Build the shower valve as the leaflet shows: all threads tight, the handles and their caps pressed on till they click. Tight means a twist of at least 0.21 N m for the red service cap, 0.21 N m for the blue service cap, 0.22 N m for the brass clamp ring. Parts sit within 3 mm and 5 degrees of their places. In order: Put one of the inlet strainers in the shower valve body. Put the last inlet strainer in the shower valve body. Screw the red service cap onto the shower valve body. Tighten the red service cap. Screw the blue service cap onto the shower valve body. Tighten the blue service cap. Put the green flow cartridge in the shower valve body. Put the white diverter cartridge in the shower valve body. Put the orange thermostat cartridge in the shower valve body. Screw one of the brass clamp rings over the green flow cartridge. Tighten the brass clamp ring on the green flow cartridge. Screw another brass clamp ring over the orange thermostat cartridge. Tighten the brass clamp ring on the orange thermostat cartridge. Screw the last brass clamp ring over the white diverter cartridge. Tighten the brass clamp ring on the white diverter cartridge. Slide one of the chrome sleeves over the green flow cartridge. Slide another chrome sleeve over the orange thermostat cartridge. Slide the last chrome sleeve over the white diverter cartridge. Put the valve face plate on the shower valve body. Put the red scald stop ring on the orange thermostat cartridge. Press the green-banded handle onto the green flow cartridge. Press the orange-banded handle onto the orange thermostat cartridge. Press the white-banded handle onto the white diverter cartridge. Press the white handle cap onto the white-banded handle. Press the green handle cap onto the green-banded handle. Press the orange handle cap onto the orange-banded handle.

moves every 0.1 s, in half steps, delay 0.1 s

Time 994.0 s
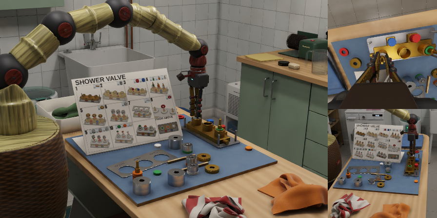C519 R535666723500600500544500410014e457551666

hold
hold
R499496498500500500510
hold
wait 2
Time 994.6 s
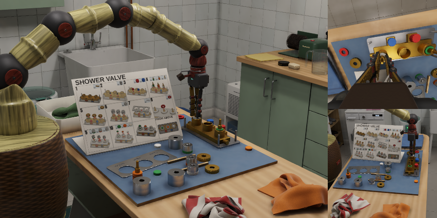C519 R535666723500600500544500410014e457551666

hold
hold
hold
R497478495
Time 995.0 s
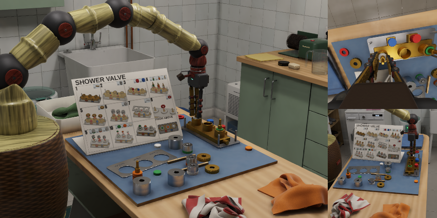C519 R535666723500600500544500410024e457551666

R497456495500500500513
R495426489
R490410478
R477414453
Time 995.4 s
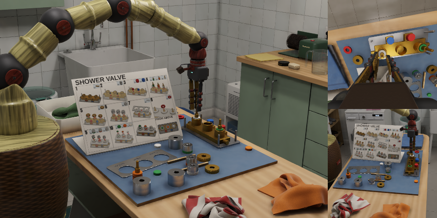C519 R535656722500600500544500410025e455546664

R461436422
R452458402501498502500
R450470396
R449482394498498501500
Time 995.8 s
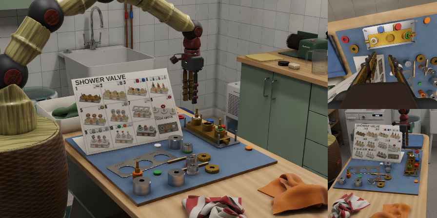C519 R527644706501600501545501411037e448528655

R449490394
R450492396
R449494394499498503500
R449496394
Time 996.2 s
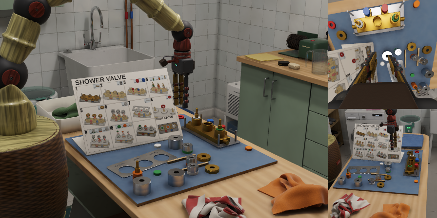C519 R517642684501600501545500411037e439515642

R448498393
R450496391
R448498393498498501500
R449498394
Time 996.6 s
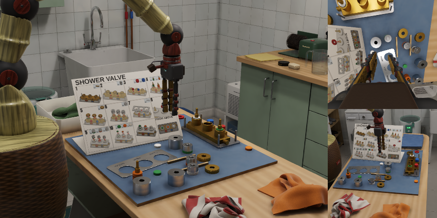C519 R506642662500600501546501411037e431507630

R449498394
R449500394496498501500
R449502394
R450506396498498501500
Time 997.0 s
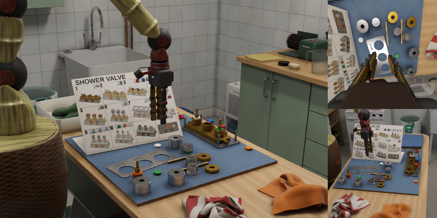C519 R496642640500600501548500412037e422501620

R450510396
R450518396
R451524397
R455540407496498501500
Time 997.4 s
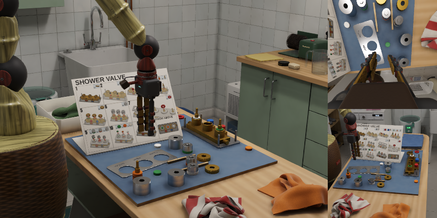C519 R486645618500600501548501412037e416498611

R461554422
R473558450
R489550476498500501500
R498530494
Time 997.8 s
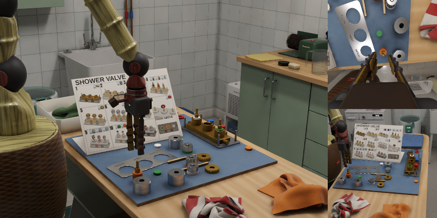C519 R479656605500600500549501413037e418500606

R499510498
hold
hold
hold
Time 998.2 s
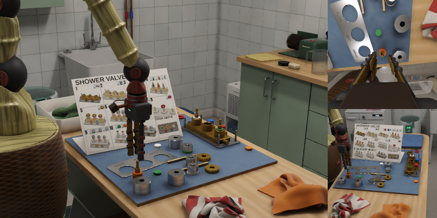C519 R479659604499600500549500413037e421502605

hold
R500522500
R497544499
R496556498
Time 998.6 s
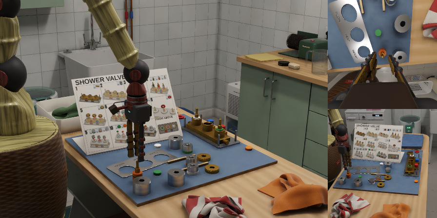C519 R479662604499600500549500413037e422503605

R499550498
R497534499
R496516501
R496504501
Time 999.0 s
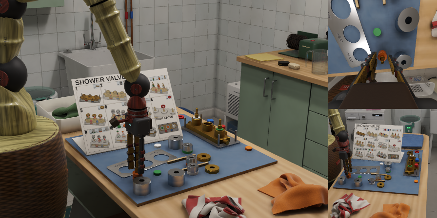C519 R479672604499600500549500413037e430509605

hold
hold
R500496500500500500470
hold
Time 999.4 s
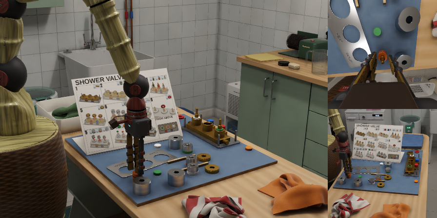C519 R479673604500600500549500413037e431510605

R497496499
hold
hold
hold
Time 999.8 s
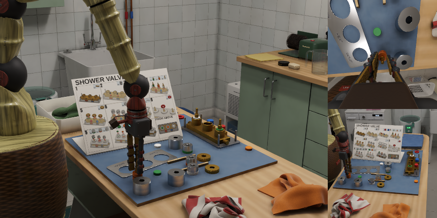C519 R479672604499600500549500413022e431510605

hold
hold
hold
hold
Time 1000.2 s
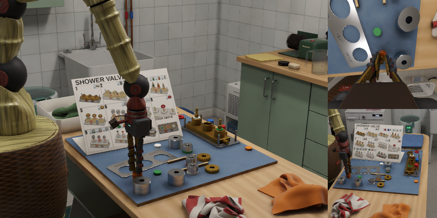C519 R479672604499600500549500413015e431510605

hold
hold
R498478501
R501456504
R512434521
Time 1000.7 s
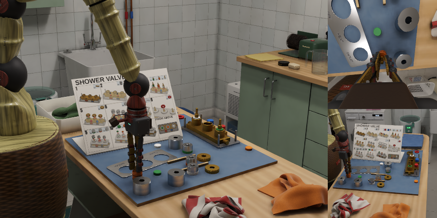C519 R479670604499600500549500413014e430509605

R523426540
R539434563500498500500
R552450579
R558468589
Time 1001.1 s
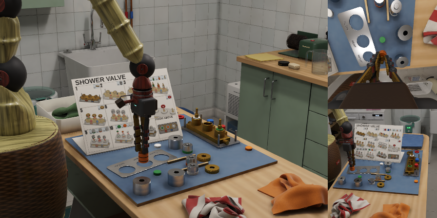C519 R485657614500600499549499413014e423503609

R559476590
R559482590
R557486590
R557490590
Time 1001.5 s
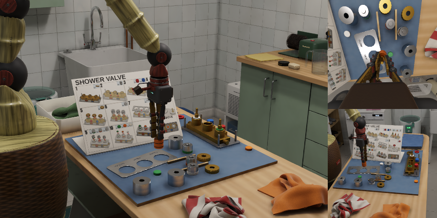C519 R498653633499600499550500413014e428505617

R558494591
R559496590
R559498590
R559496590
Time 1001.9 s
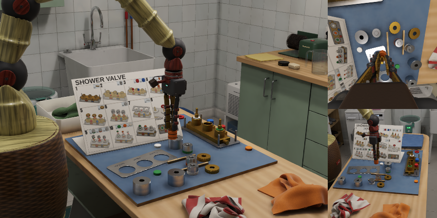C519 R510652652499600499550500413014e436510626

R558496589
R558496589
R558498589
R559496590
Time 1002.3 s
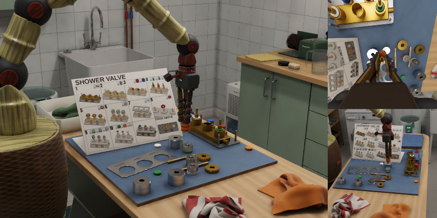C519 R523652671499600499550500413014e444518636

R558498589
R558498589503498498500
R557500587
R557502582
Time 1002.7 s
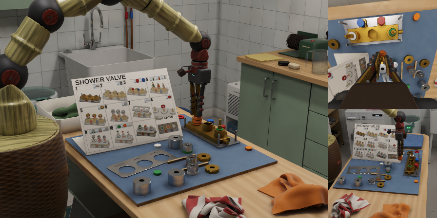C519 R536653691499600499550500414014e453530646

R551506574
R536512553
R520516530
R507510510
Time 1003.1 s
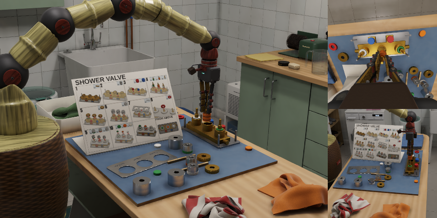C519 R545655705499600500551500414014e460544655

hold
hold
hold
hold
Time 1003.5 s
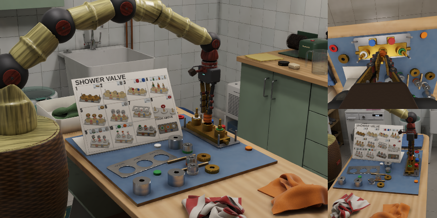C519 R545656706500600500551500414014e461546656

hold
R501496497
R499496496
hold
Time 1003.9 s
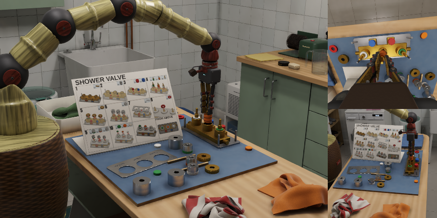C519 R546657706500600500551500414014e461546656

hold
hold
R498498497
R499502496
R499506496
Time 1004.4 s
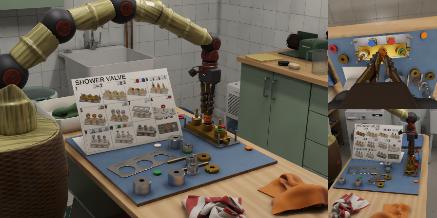C519 R546657706500600500551500414014e461546656

R498506497
R498504497
R498504497
R498506497
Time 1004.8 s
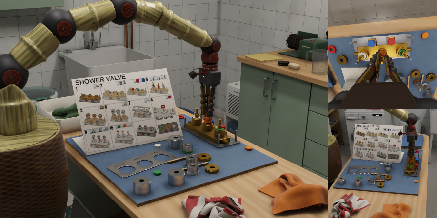C519 R546659706500600500551500414014e461547656

R498508497
R498508497
R498506497
R498506497
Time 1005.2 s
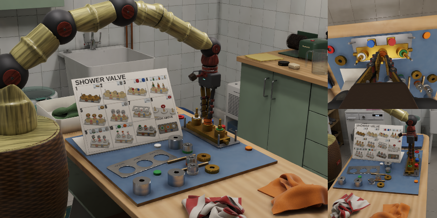C519 R546661706500600500550500414014e462548656

R498506497
R499508498
R499508498
R498508497
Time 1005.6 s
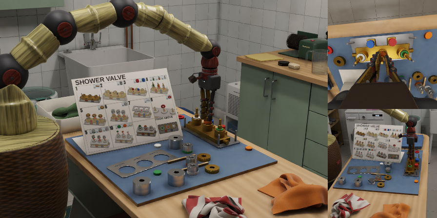C519 R546664706500600500550500414014e462550657

R498508497
R498508497
R498508497
R498506497
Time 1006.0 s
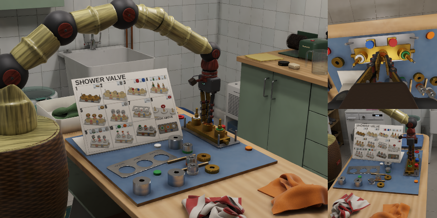C519 R546666706500600500551500414014e463551657

hold
R498496497
hold
hold
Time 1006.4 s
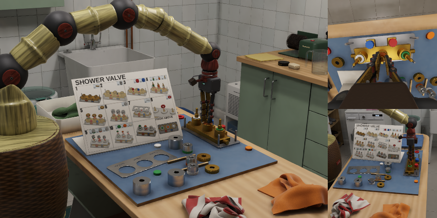C519 R546666706500600500550500414014e463551657

hold
hold
hold
R498498497500500500510
hold
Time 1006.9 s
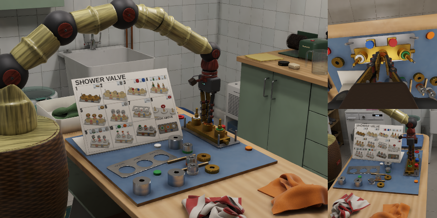C519 R546666706500600500550500414014e462551657

hold
hold
hold
hold
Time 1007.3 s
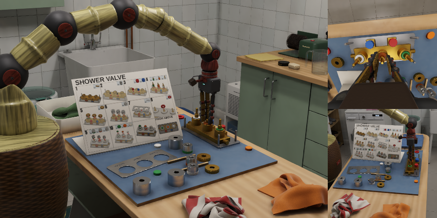C519 R546666706500600500550500414024e463551657

R498486497
R498466497
R499444491500494500540
R498426472500478500540
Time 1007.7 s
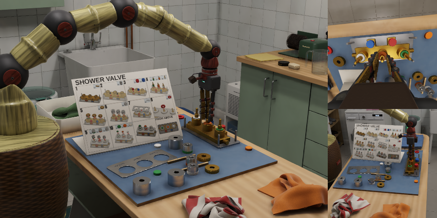C519 R546662706500600500551500414024e462550657

R497428446500458500540
R494448414500436500540
R495474390498422501540
R496486381498416501537
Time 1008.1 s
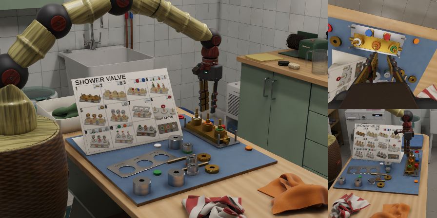C519 R545651693500600500578500437034e459538650

R496490381498416501500
R496494384498416501500
R494496382498416501500
R494500382497416499500
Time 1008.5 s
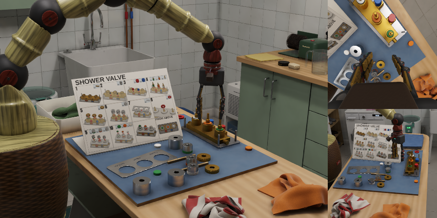C519 R545649668500600500600500493067e457530637

R494504382499416498500
R494512385500416500500
R495522387498416501500
R494538392497416499500
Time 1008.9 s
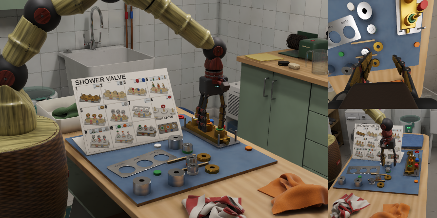C519 R544651644500600501585499552067e456525625

R496552406497416499500
R495570429497418499500
R496578452497430499500
R497568478499450498500
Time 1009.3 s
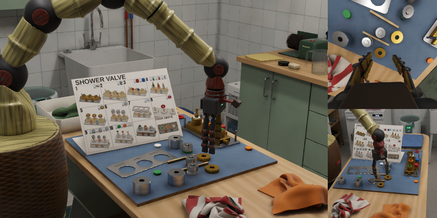C519 R544664626500600500541500591067e460529616

R497544495499472498500
R496518501500488500500
hold
hold
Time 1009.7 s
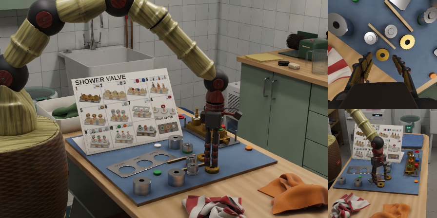C519 R544673624500600500523500597067e463535615

hold
hold
hold
R496496505
hold
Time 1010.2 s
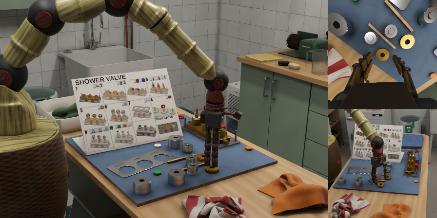C519 R544673624500600500524500597067e463535615

hold
hold
R496510501
R496524501
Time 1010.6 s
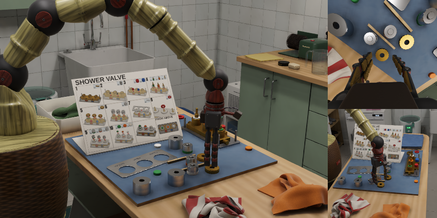C519 R544673624500600500524500597067e463535615

R496532501
R498526501499500498500
R498518501
R497510502
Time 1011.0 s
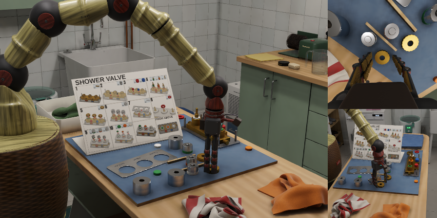C519 R544680624500600500524500597067e465538616

R498504501
hold
R497496499
R496494501500500500473
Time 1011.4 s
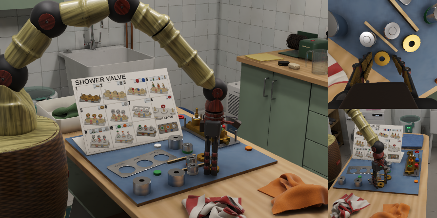C519 R544681624500600500524500597067e466540616

hold
hold
R498496501
hold
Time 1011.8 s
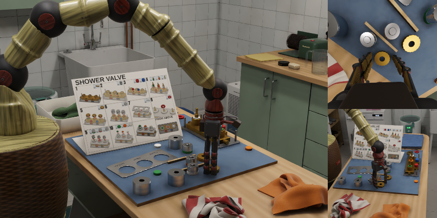C519 R543681624500600500524500597067e466539616

hold
hold
hold
hold
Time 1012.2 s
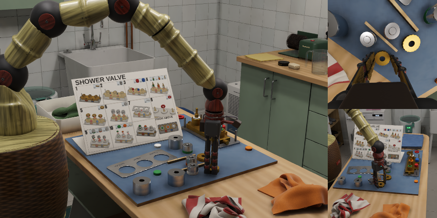C519 R544681624500600500524500597051e466539616

hold
hold
hold
R497476502
R497452502500498500500
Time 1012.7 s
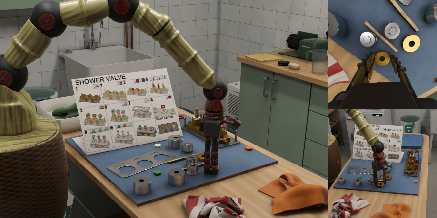C519 R544681624500600500524500597051e466539616

R500422507500492500500
R499408516500488500500
R505402535500486500500
R509406555500484500500
